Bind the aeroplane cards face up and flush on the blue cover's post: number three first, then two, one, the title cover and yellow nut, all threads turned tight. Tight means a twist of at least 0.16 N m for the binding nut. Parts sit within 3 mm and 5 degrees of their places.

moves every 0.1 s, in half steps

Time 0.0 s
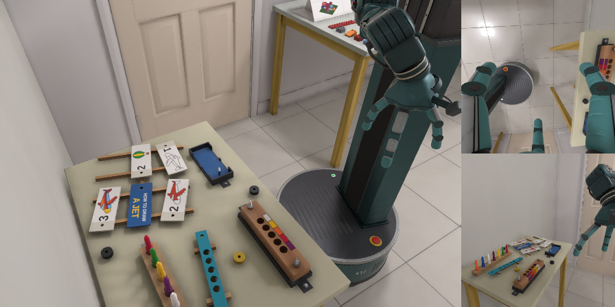C541 R589617395499599487400500506148t500416653i573542653m427542653e589570467

hold
B504500506
B514500520
B526501538
R495502497 B536502553
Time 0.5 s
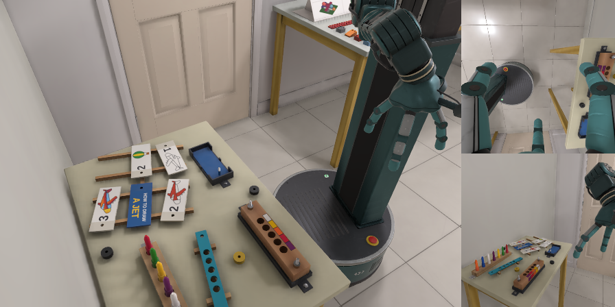C541 R591617392500599487400500498148t500416653i573542653m427542653e585570464

B540502559
B539502556
B533501547
B522501532
B510500514
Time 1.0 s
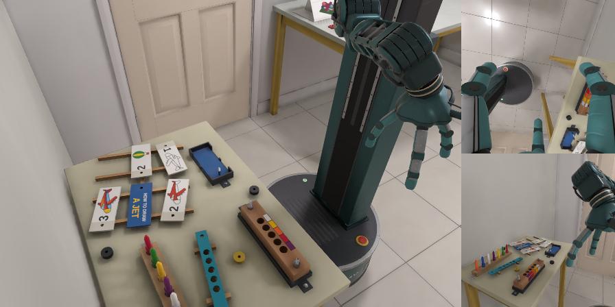C541 R591617383503599488402500481148t500416653i573542653m427542653e574570453

R506498506 B510500502
B523500498
B538500499
B547500499
B545500499
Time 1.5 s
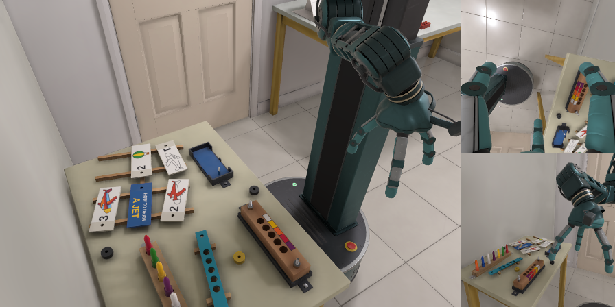C541 R576617376502599487402500481148t500416653i573542653m427542653e560570446

B535500500
B519500500
hold
hold
hold
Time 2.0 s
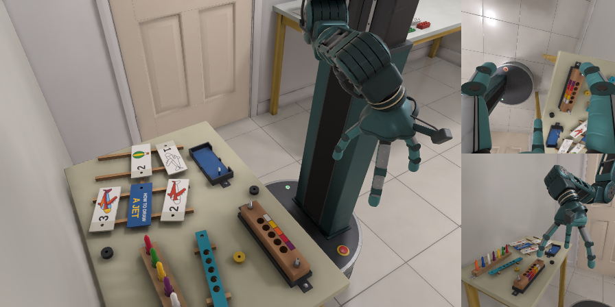C541 R571617373502599487402500481148t500416653i573542653m427542653e552570442

hold
hold
hold
hold
hold
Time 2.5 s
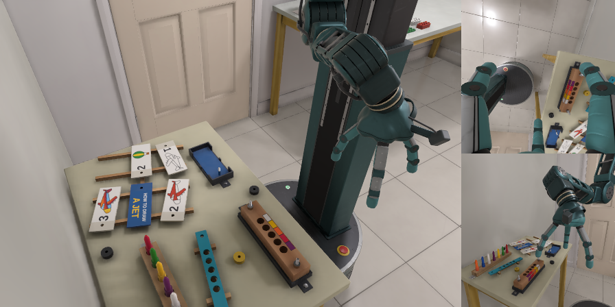C541 R570617372503599487402500481148t500416653i573542653m427542653e552570442

hold
R500498500
R496490498t500503500i499500500m501500500
R496478498t500509503i488493504m512493504
R497468501497500501500t500502500i498499500m502499500
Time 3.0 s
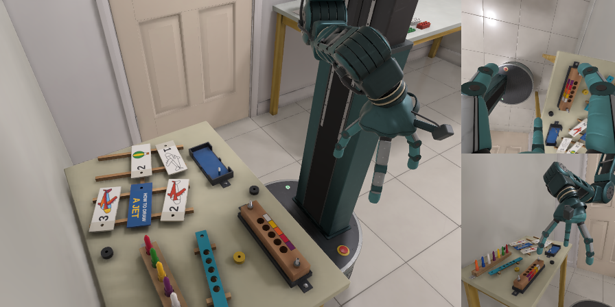C541 R570614372502599487402500481140t500421654i568539654m432539654e552570442

R496462503495498502500t500505499i496498499m504498499
R484460505487492507500t500507499i495497498m504497498
R468462505478488511500t500507501i491495502m509495502
R449470507472486514500t500498499i501500499m499500499
R436478509470484518500t500501499i499499499m501499499
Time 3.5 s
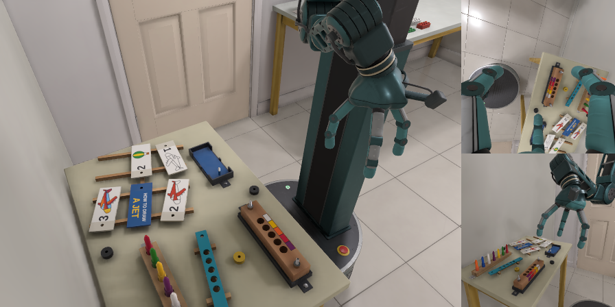C541 R561604373496595468405487473130t500425653i563536654m437536654e551571447

R429488510473484522500t500507499i495497498m505497498
R429498510474484523500t500511500i492495499m508495499
R430502508478482524500t500511500i490494500m510494500
R428500507480482525500t500508500i491495500m510494500
R426500506481480526500i495497500m505497500
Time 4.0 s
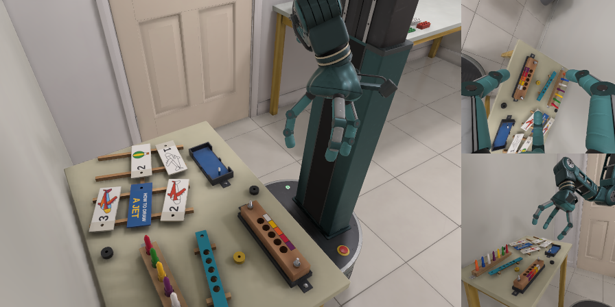C541 R541603375484583446416460464103t500439653i551529652m449529652e550573458

R426500506485480528500t500505500i495497500m505497500
R428498507488478527500t500506500i496497500m504497500
R428498507489478528500t500508500i493496500m507496500
R428498507494478528500t500508500i491495500m509495500
R428496507497476528500t500508500i496497500m504497500
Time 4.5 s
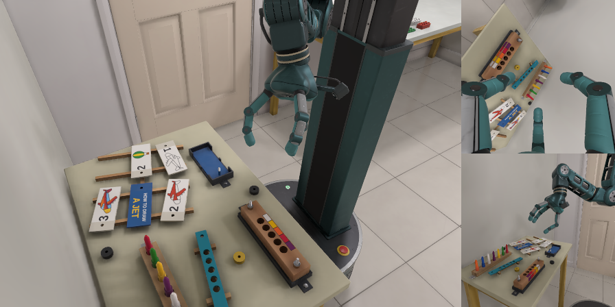C541 R520602377477571434439436453083t500449653i543525652m458524652e549574462

R426496506498474529500t500504500i496497500m504497500
R426496506503474529500t500504500
R426496506505474528500t500507499i489494498m511494498
R426496506506472526500t500502500i499499500m501499500
R426496506507472524500
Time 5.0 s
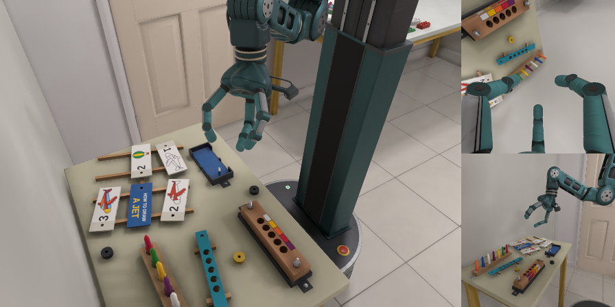C541 R500601378477568430471427439069t500456652i536521652m464521652e545573458

R426496506510472524500
R426496506513472523500
R426494508513472523500
R426496508513472523500
R426496508515472522500
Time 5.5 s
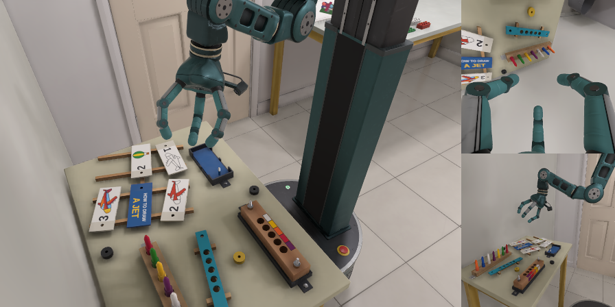C541 R479600380482571432505432427074t500455653i539523652m461523652e535571451

R428496507516472520500
R427498509515472519500
R425498509515470519500
R425498509513470518500
R426498510513470518500
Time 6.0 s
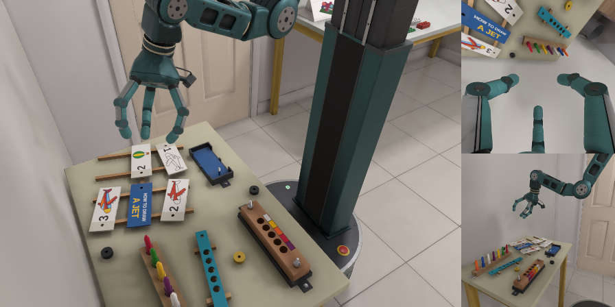C541 R458599383487577438538446425074t500455653i539523652m461523652e523566445

R428498511511470517500
R426498510512470516500
R425498512510470515500
R424498514508468515500
R426500515508466515500
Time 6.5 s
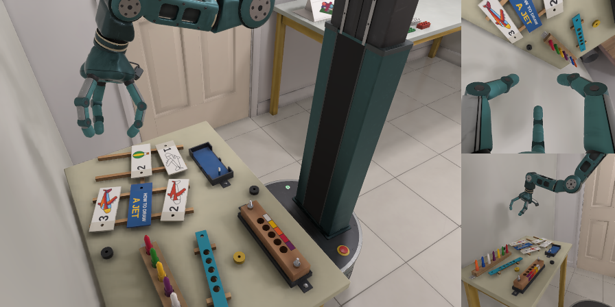C541 R438599386495582443566460437074t500455653i539523652m461523652e510558442

R428500516506466514500
R428498516506466514500
R434498512504466514500
R444500511505466512500
R463500510504472509500
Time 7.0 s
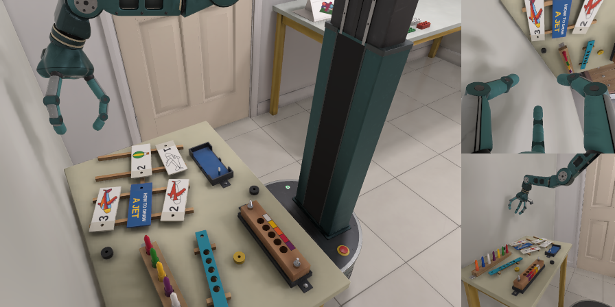C541 R420599390504584446587471461074t500455653i539523652m461523652e495547442

R479498505503480506500
R490500502
R498500499499498502500
hold
hold
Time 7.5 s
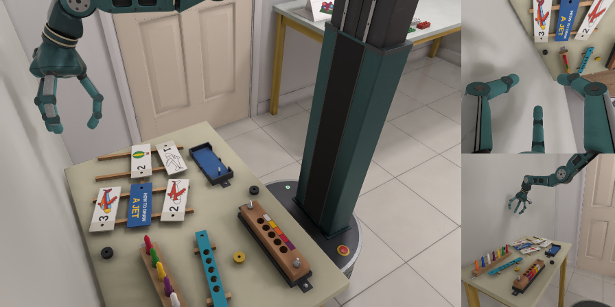C541 R419599390505585447590474467074t500455653i539523652m461523652e492544442

hold
hold
R500506500e500506500
R502518501e500518500
R500530500e500530500
R500542500e498538499
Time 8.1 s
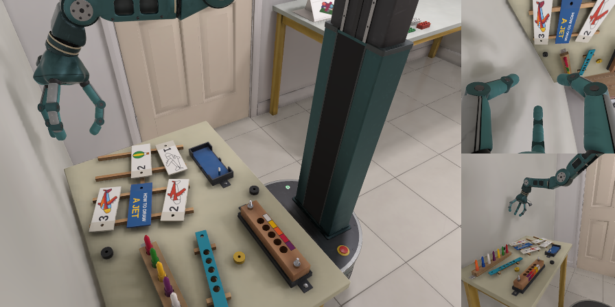C541 R419604390505585447590474466074t500455653i539523652m461523652e492548442

R500550500e498540499
R500548500e500538500
R500540500e500538500
R500536500e500538500
R500534500e500538500
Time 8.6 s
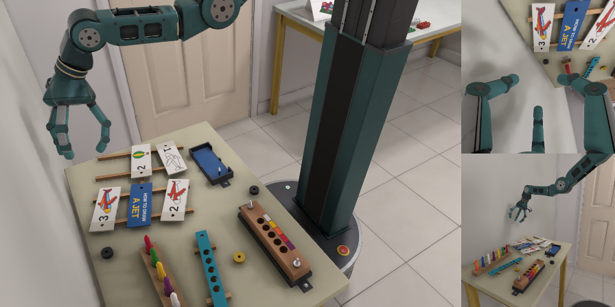C541 R419617390505585447590474466074t500455653i539523652m461523652e492558442

R500536500e500538500
R500536500e500538500
R500538500e500538500
R500536500e498538499
R500536500e498538499
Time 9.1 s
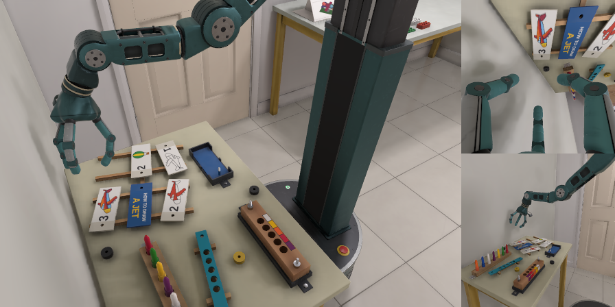C541 R419627390505585447590474466074t500455653i539523652m461523652e492569442

R500538500e498538499
R500540500e500538500
R500536500e500538500
R500534500e500538500
R500532500e500538500
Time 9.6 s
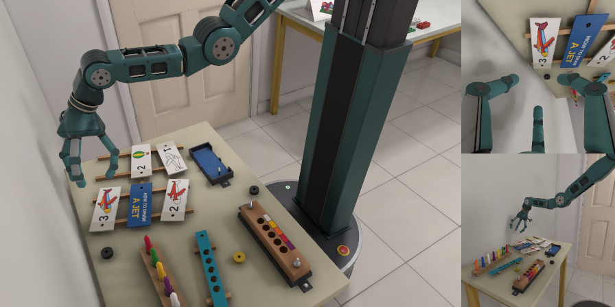C541 R419637390505585447590474466074t500455653i539523652m461523652e492579442

R500526500e500538500
Re500522500
hold
R500500500
hold
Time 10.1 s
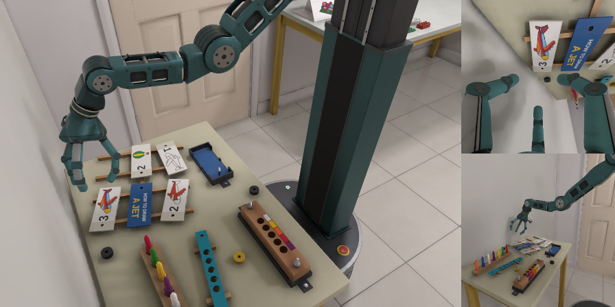C541 R419639390505585447590474466074t500455653i539523652m461523652e492584442

hold
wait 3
R500504500e500506500
R500516500e500518500
R500530500e500530500
R500532500e500532500
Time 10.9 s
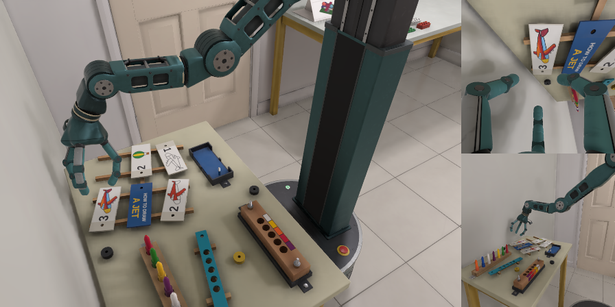C541 R419643390505585447590474466074t500455653i539523652m461523652e492588442

R500522500e500524500
hold
hold
hold
hold
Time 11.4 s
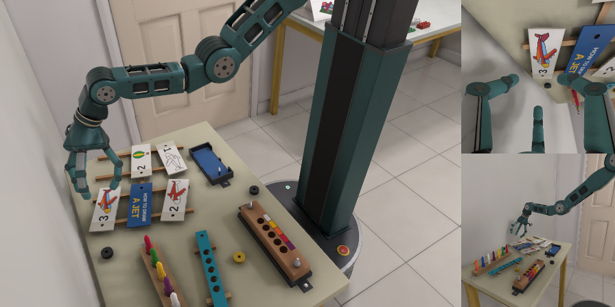C541 R419646390505585447590474466074t500455653i539523652m461523652e492591442

R500502500
hold
hold
hold
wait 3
R505518498
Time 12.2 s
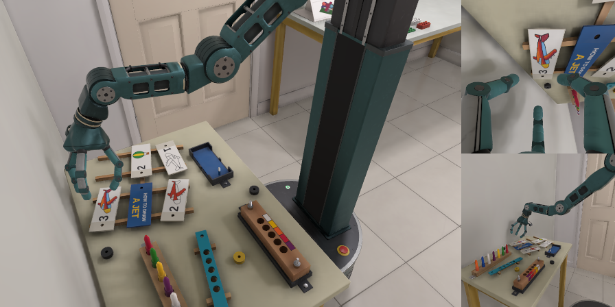C541 R419646390505585447590474466074t500455653i539523652m461523652e492591442

R512538499
R514546499
R513544498
R507538499
R503532499
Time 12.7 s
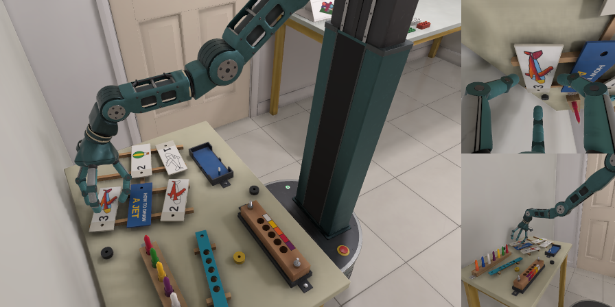C541 R422658390505585447590473466074t500455653i539523652m461523652e494593442

R500520500
R500512500
R500506500
R500504500
hold
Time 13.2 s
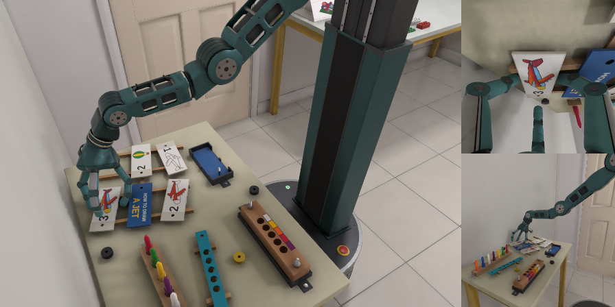C541 R422661390505585447590474466074t500455653i539523652m461523652e493592441

hold
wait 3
R499500502501500498500t500506500i495497500m505497500
R501500503t500511500i490494500m510494500
R501500503t500512500i490494500m510494500
Rt500501500i499499500m501499500
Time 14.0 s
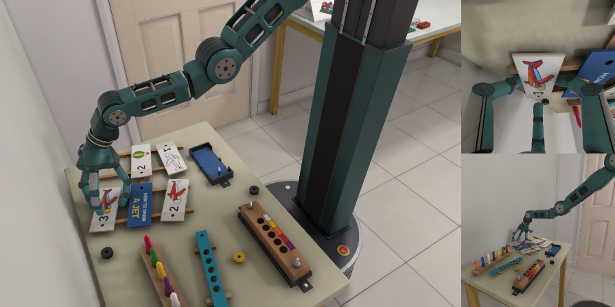C541 R422661390506585447590473466060t500461653i535520653m470518652e493591441

Rt500505498i492496497m504498498
Rt500510496i485491495m510494496
Rt500515495i481489493m515491494
Ri483490495m511493496
Rt500516496i480489494m508495498
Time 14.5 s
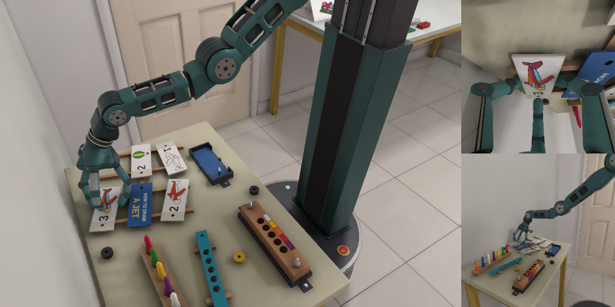C541 R422661390506585447590473466049t500462652i534520652m482510647e493591441

hold
Rm502499500
R500496500
R500492500
R501484503
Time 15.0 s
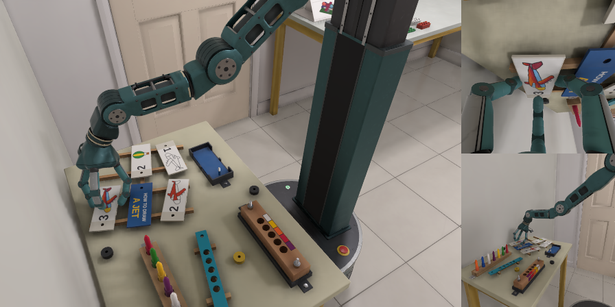C541 R422660391506585447590473466047t500462652i534520652m485509647e493592441

R506478506500498500500
R521472516500492500500
R537468529500486500500
R556468544500484500500
R572472557500484500500
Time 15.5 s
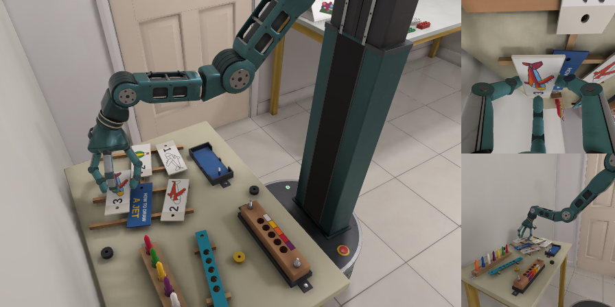C541 R432652398510585449593474475047t500462652i534520652m485509647e502601447

R580482563498482499500
R582492562499482497500
R582498562499482497500
R581500564499480497500
R583502565499482497500
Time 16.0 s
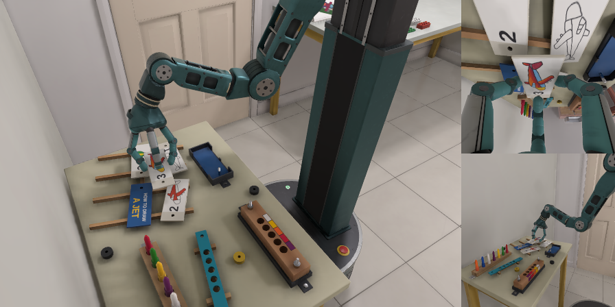C541 R455650416519585451596473491047t500462652i534520652m485509647e520614459

R581504564500482500500
R573506558500482500500
R561508547499482497500
R544508533499486497500
R525506520501490498500
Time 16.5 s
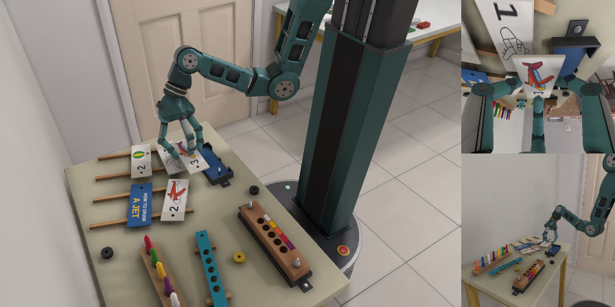C541 R471651429526584453596473505047t500462652i534520652m485509647e535619465

R510504510
hold
hold
hold
hold
R514500503498500499500
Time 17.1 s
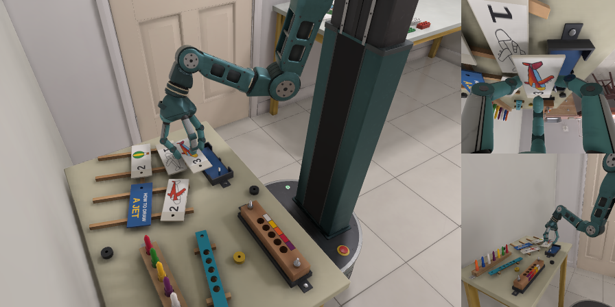C541 R473652430528585454596472507047t500462652i534520652m485509647e536619466

R531502505
R539504507
R539506507498500499500
R533508506
R527508505498502499500
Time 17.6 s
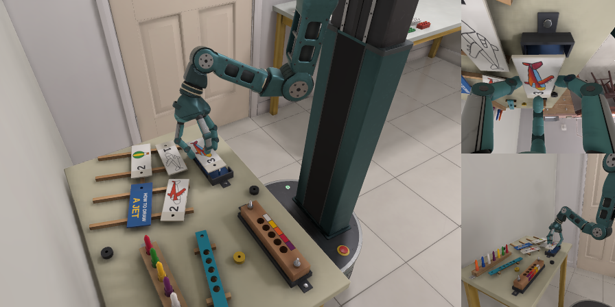C541 R482653432528584453596472507047t500462652i534520652m485509647e545620467

R519506503
R512504502
R506502501
hold
R500504500
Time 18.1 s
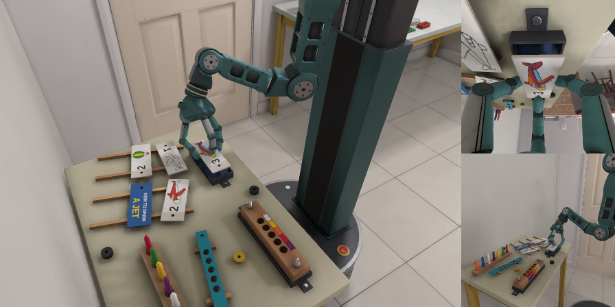C541 R485654432528583452596472506047t500462652i534520652m485509647e548621467

R500506500
R500506500
R500506500
R500506500
R502506501i479489493
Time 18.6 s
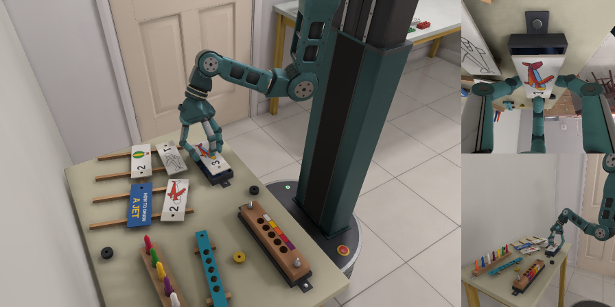C541 R485656432528583452596472506047t500462652i534520652m485509647e549621467

Ri479489493
Ri479489493
Ri479489493
R498500499i479490493
Ri479490493
R498504499i479490493
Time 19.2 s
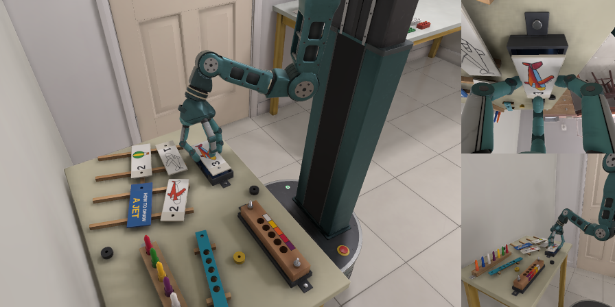C541 R485656432528583452596472506047t500462652i534520652m485509647e549621468

R500506500i479490493
R500508500i479490493
R500508500i479490493
R500510500i479490493
R500512500i479490493
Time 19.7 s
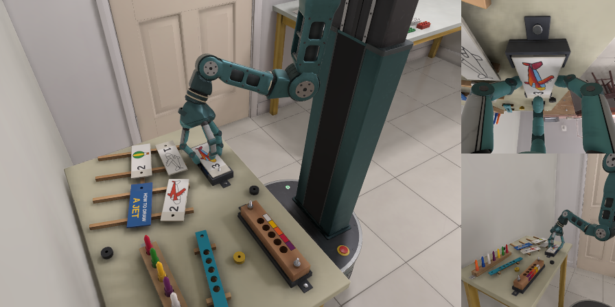C541 R485659432528583452596472506047t500462652i534520652m485509647e549621468

R500512500i479490493
R500510500i479490493
R500506500i479490493
R500504500i479490493
Ri479490494
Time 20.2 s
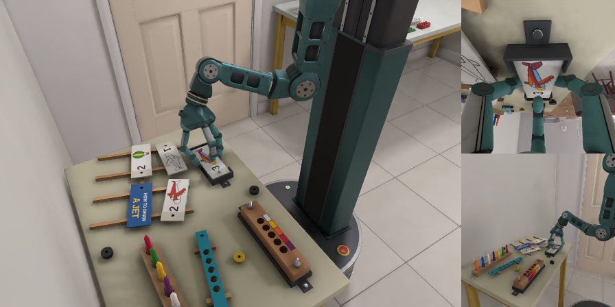C541 R485661432528583452596472506046t500462652i533519652m485509647e550621468

Ri480490494
Ri480490494
Ri480490494
R500500500i480490494
Ri480490494
Ri480490494
Ri480490494
Rt500514497i483491495
Rt500506499i493496499
R500502500t500499500i501500500
Rm499501500
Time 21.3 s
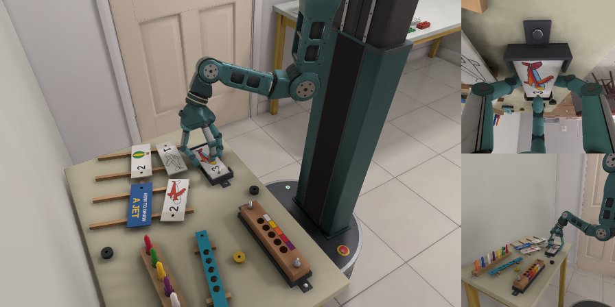C541 R485661432528583452596472506048t500460653i534519652m485509647e550621468

Rt500499499i502501500m498501500
Rt500499499i503502500m497502500
Rt500497500i505503501m495503501
R500502500t500492500i510506501m483510504
Rt500492500i512507501m481511504
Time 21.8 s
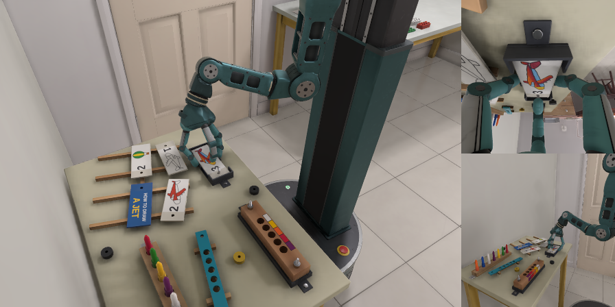C541 R485661432528583452596472506057t500455652i535520651m478512648e550621468

Rt500496500i513508501m483510504
Rt500502500i513508501m490506502
Ri501500500
Ri497498500m497502500
Ri496498500
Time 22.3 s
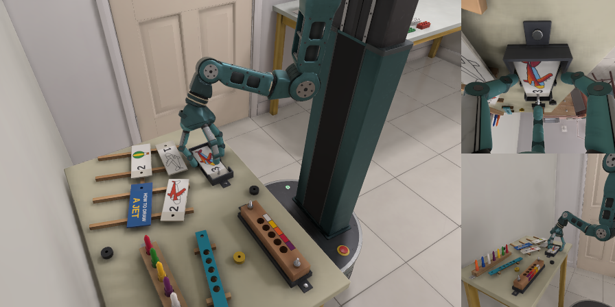C541 R485661432528583453596472506079t500453652i545526652m461523652e550621468

Ri499500500m499500500
Ri497498500
hold
R500498500
R500494500
R500488500
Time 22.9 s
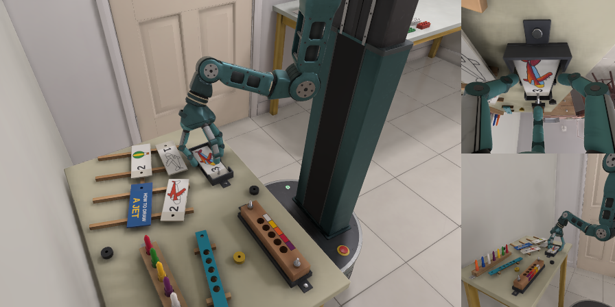C541 R485660432528583452596472506076t500454652i540523652m460523652e550621468

R500482500
R499480497
R497482494500504500500t500501500
R488480480498512499500
R479476464498520499500
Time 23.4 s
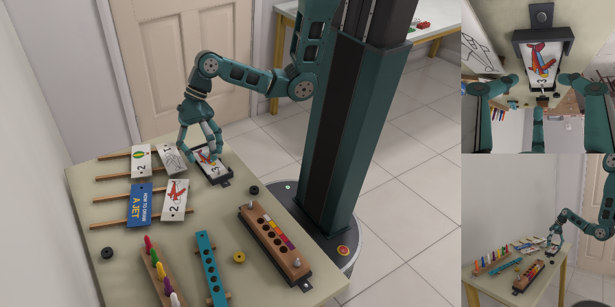C541 R483654429525583450596471500076t500454652i540523652m460523652e548621467

R469478443498526499500
R460482426496530498500
R454490416496532500500
R452496413496532500500
R455498419496530500500
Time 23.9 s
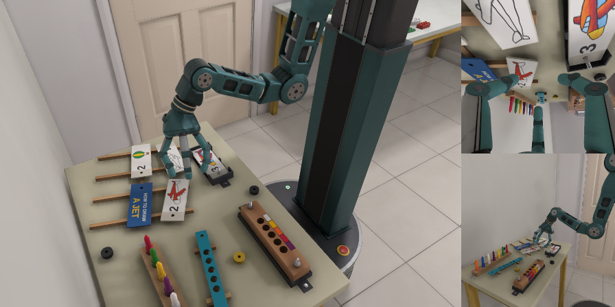C541 R471651407510581443592470474076t500454652i540523652m460523652e540620463

R460498431496530503500
R471498448496526503500
R483500468497520501500
R491500486497512501500
hold
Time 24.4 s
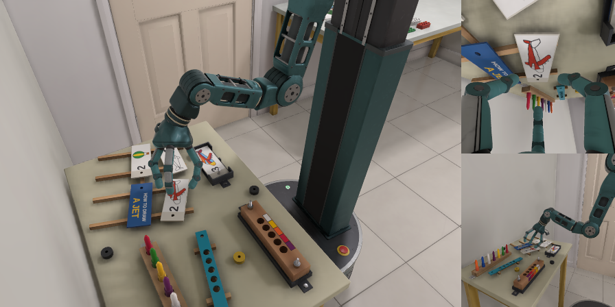C541 R465651397499580440586470459076t500454652i540523652m460523652e535618458

hold
hold
hold
R498516499501500498500t500499500
R496530500
R497534501
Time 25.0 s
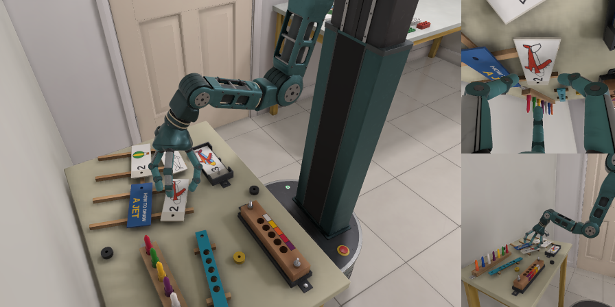C541 R464654397499580440586470459076t500454652i540523652m460523652e535618458

R500532500
R500524500
R502516501
R500508500
R500504500
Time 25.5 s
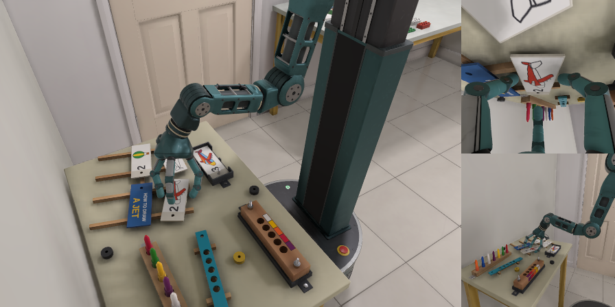C541 R464660397499580440586470459076t500454652i540523652m460523652e536619458

hold
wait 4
Rt500505500i495497500m505497500
R499500502t500511500i490494500m510495500
Rt500512500i490494500m510494500
Rt500505500i497498500m503498500
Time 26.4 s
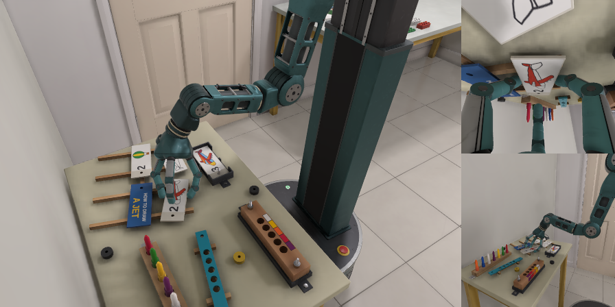C541 R464660398499580440586470459062t500461653i535520653m467519652e536619458

Rt500503499i493496498m504498499
Rt500509497i486492495m510494496
Rt500513495i481489493m515492494
Ri483490494
Rt500517496i480489494m509495497
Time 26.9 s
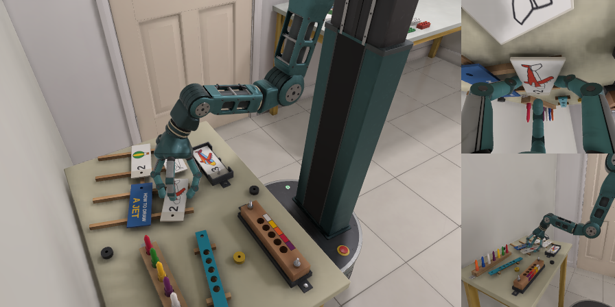C541 R464660398499580440586470459050t500461652i533519652m481511647e536619458

hold
Rm502499500
R500496500
R501492503
R501486503500498500500
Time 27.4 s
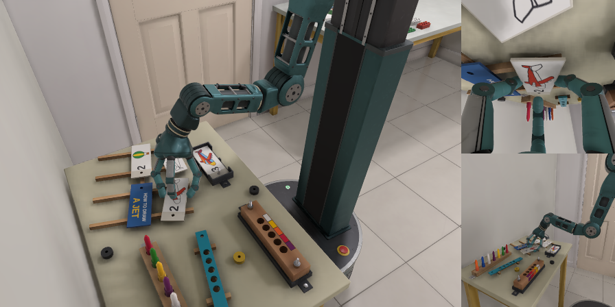C541 R464659398499580440586470459046t500462652i534520652m485509647e536619458

R503480506500494500500
R508472523500486500500
R516468543500478500500
R525468563500472500500
R534474577500470500500
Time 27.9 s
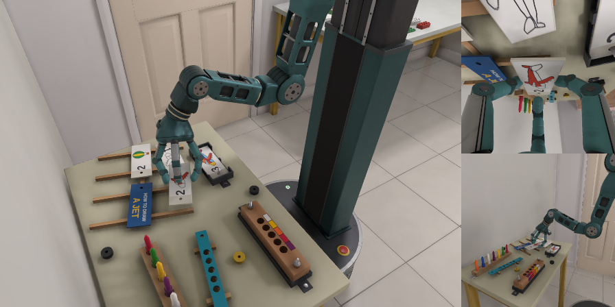C541 R468652407508580441591470473046t500462652i534520652m485509647e537619462

R538484586498468499500
R537494588498468499500
R533502579500468500500
R529508568500470500500
R520508547500476500500
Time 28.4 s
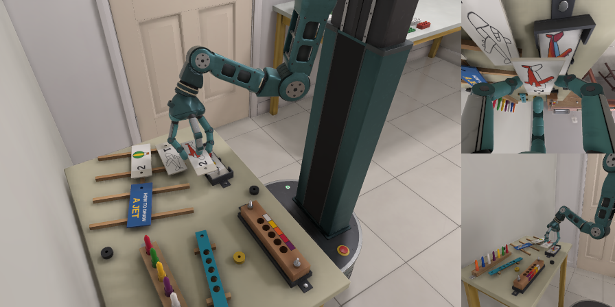C541 R478650429525579445595470501046t500462652i534520652m485509647e543620467

R512506529500482500500
R504504514
hold
hold
hold
hold
